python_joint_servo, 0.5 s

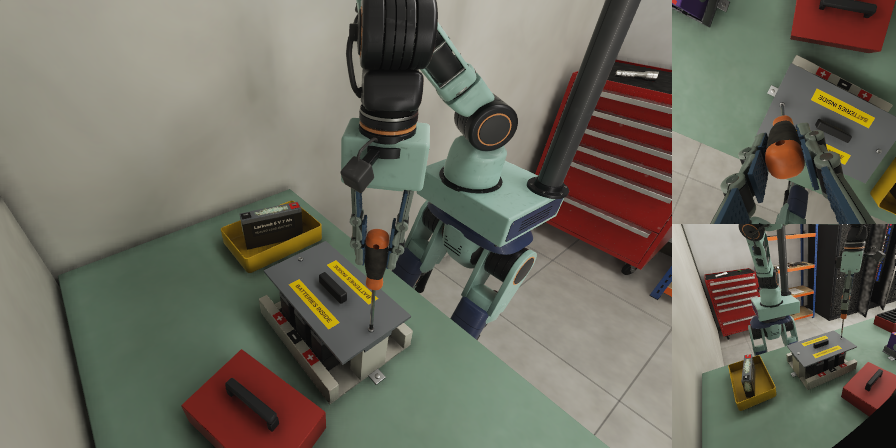R joints 29 44 83 90 -44 85 -169, 480 186 286, -1 0 -100, 71 -71 0, 31. Torso joints 402. Base. Camera 747 485 636, -44 -66 -61, -83 55 0
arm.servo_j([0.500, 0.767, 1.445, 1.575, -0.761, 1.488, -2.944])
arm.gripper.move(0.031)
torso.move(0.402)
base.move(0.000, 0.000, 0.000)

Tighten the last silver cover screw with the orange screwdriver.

arm.servo_j([0.435, 0.605, 1.228, 1.585, -0.573, 1.371, -2.025])
arm.gripper.move(0.000)
